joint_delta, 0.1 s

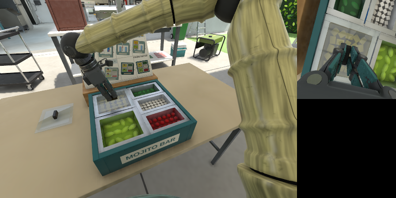R joints 130 9 67 102 122 88 153, 610 100 140, 5 -31 -95, -96 -26 4, 14. Torso joints 398. Base. Head -8 39. Camera 135 -12 481, 77 -11 -63, -14 -99 0

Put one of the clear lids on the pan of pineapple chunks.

R501503500506495491505487 B500500500 E500500
